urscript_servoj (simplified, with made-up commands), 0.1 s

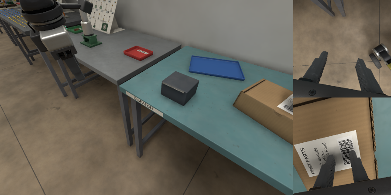R joints 108 51 -116 68 -75 83 -30, 528 -391 97, 0 1 -100, -70 72 0, 28. L joints 127 65 -107 115 104 -92 1, 403 276 213, 18 -1 -98, -73 -67 -13, 54. Torso joints 307. Base. Head 12 42. Camera 122 18 406, 72 16 -67, 21 -98 0
right: servoj([1.8842, 0.8875, -2.0259, 1.1882, -1.3040, 1.4512, -0.5318])
right: rq_move(190)
left: servoj([2.2236, 1.1263, -1.8588, 2.0052, 1.8156, -1.6098, 0.0197])
left: rq_move(130)
set_torso([0.307])
set_base([0.000, 0.000, 0.0000])
set_head([0.2165, 0.7342])

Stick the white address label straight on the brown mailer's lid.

right: servoj([1.8635, 0.8877, -2.0285, 1.1913, -1.3130, 1.4275, -0.5289])
left: servoj([2.2223, 1.1236, -1.8593, 2.0028, 1.8158, -1.6093, 0.0196])
set_base([0.000, 0.000, -0.0002])
